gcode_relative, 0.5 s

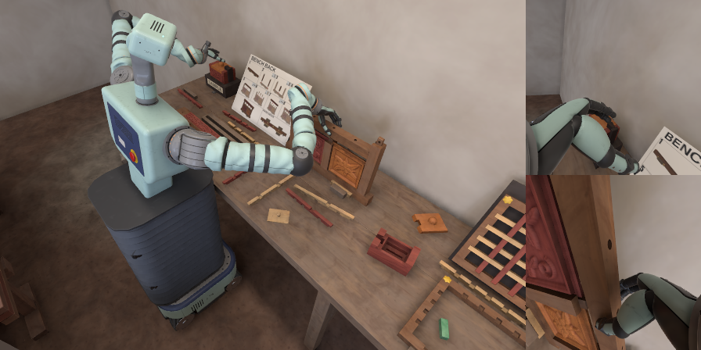R 603 -341 239, -1 -65 -76, 100 0 -1, 30, tips 14 18 104, 21 61 105, 6 61 105. L 562 339 301, 83 -23 -50, -26 -96 0, 70, tips 13 2 104, 20 -80 105, 6 -80 105. Base. Camera -235 -897 1001, 45 52 -72, 76 -66 0

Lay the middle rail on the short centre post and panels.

T1 G91 G1 X-0.5 Y-0.2 Z-16.5 A0.3 B-0.2 C0.0 S15.6
T2 G91 G1 X0.0 Y0.0 Z0.0 A0.0 B0.0 C0.0 S69.7
